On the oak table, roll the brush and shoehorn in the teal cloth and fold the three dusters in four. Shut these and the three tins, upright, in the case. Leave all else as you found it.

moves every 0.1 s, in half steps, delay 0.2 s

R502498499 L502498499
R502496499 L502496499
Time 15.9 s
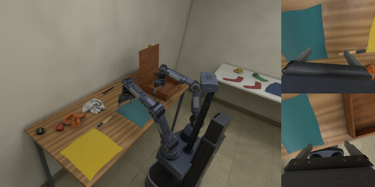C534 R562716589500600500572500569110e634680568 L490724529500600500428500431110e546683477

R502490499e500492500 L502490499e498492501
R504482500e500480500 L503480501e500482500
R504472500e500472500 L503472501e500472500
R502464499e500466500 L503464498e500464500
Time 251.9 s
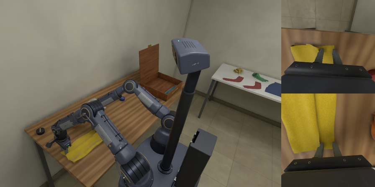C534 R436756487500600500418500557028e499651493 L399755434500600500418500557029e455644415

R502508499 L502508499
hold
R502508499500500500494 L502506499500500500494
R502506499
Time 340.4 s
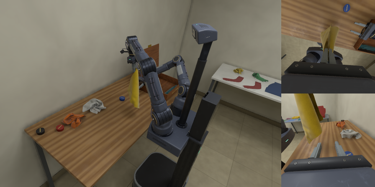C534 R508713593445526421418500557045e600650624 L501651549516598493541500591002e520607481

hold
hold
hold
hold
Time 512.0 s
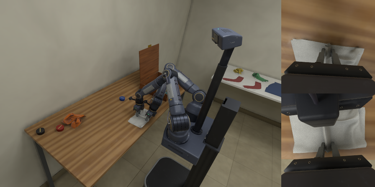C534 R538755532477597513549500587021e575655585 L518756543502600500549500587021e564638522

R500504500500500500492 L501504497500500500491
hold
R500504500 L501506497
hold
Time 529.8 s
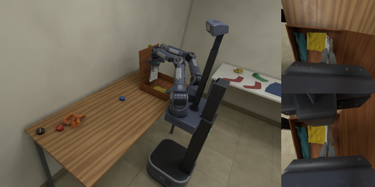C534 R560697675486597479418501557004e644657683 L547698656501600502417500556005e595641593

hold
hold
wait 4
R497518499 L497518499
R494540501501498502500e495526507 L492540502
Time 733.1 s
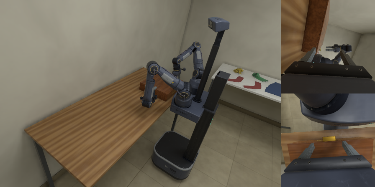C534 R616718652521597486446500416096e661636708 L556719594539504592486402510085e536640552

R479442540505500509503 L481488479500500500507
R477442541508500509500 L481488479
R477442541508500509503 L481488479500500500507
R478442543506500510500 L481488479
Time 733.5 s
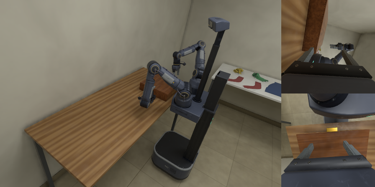C534 R612706661514599491446500416102e670631704 L552717590539504592486401510098e537638550

R480442542506498510500 L482488481e507494475
R486456531 L487490486e507494473
R495480512504500502500
L499498498
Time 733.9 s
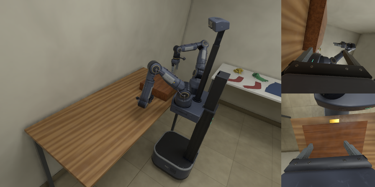C534 R607693670507600495446500416105e675628701 L547714585539504592486401510105e538637546

hold
R502500499
hold
hold
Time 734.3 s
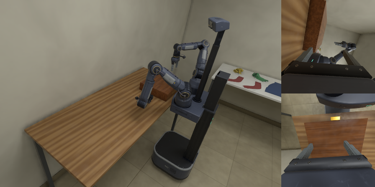C534 R606691672506600497446501416105e676627700 L546714584539504592486401510105e539636545

hold
hold
hold
hold
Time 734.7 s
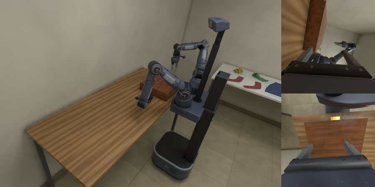C534 R606691671506600497446501416105e676627700 L546714584539504592486401510105e539636545

hold
hold
hold
hold
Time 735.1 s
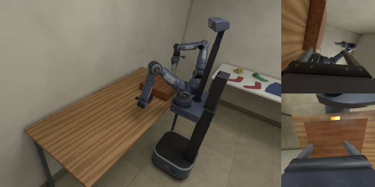C534 R606691671506600497446501416105e676627700 L546714584539504592486401510105e539636545

done
